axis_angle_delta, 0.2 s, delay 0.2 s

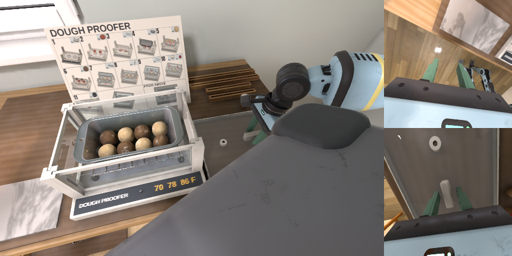R 318 -401 39, 7 16 -98, 92 -40 0, 40. L 432 409 213, 9 -2 -100, -17 -99 0, 45. Base. Head -36 52. Camera 166 -44 505, 50 -36 -79, -58 -81 0

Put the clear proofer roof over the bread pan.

right position: 0.0 0.0 0.1; gripper: 0.0
head: 0.1 0.0
